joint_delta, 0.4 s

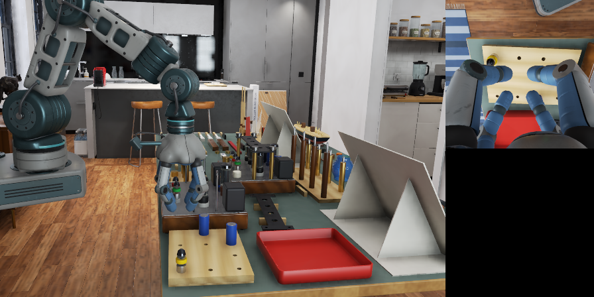R joints 98 -54 17 115 0 48 -66, 285 -407 158, 0 0 -100, 93 37 0, 36, tips 0 -28 157, 28 0 157, 0 28 157, -28 0 157. Torso joints 592. Base. Camera -113 -1197 470, 53 82 -21, 84 -54 2

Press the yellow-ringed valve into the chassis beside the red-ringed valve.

R517565605443503448417499t500500500i500500500m500500500r500500500 B500500500
